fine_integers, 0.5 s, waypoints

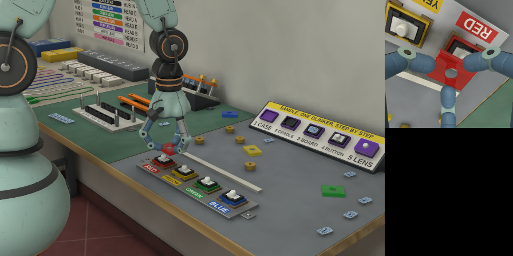R 298 -95 850, 0 0 -100, 3 100 0, 36, tips 0 -25 132, 22 12 133, -24 13 133. Base. Camera -369 -965 1327, 60 71 -36, 76 -65 0
29840,-9548,84982,-451,-31396,75,3552,0,-2464,13211,2241,1195,13270,-2405,1278,13257,0,0,0

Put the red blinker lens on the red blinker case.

28768,-8519,84631,-365,-31343,-8,2127,0,-2339,13114,1758,994,12999,-1901,1164,13013,-25,-25,2
